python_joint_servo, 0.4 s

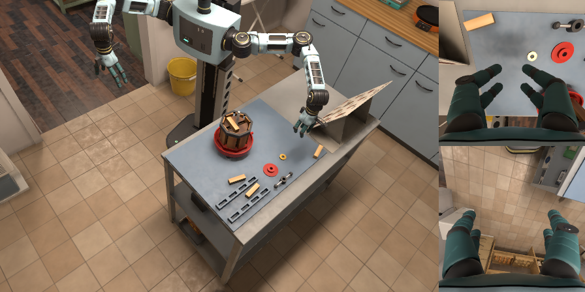R joints 115 23 -102 66 -68 97 132, 554 -133 341, 0 0 -100, 0 100 0, 112, tips 19 -66 131, 19 66 131, -19 66 131, -19 -66 131. L joints 75 128 -88 93 -81 80 -50, 159 667 180, 0 -1 -100, 97 -25 0, 31, tips 19 24 131, 19 -24 131, -19 -24 131, -19 24 131. Torso joints 722. Base. Camera 1223 767 1285, -54 -27 -80, -54 83 9
right.servo_j([2.002, 0.399, -1.786, 1.155, -1.193, 1.692, 2.309])
right.gripper.move(0.112)
right.move_thumb(0.019, -0.066, 0.131)
right.move_index(0.019, 0.066, 0.131)
right.move_middle(-0.019, 0.066, 0.131)
right.move_ring(-0.019, -0.066, 0.131)
left.servo_j([1.311, 2.234, -1.530, 1.624, -1.413, 1.401, -0.870])
left.gripper.move(0.031)
left.move_thumb(0.019, 0.024, 0.131)
left.move_index(0.019, -0.024, 0.131)
left.move_middle(-0.019, -0.024, 0.131)
left.move_ring(-0.019, 0.024, 0.131)
torso.move(0.722)
base.move(0.000, 0.000, 0.000)

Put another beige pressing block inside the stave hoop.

right.servo_j([2.001, 0.400, -1.787, 1.157, -1.193, 1.691, 2.309])
left.servo_j([1.380, 2.145, -1.684, 1.325, -1.397, 1.330, -1.800])
torso.move(0.723)
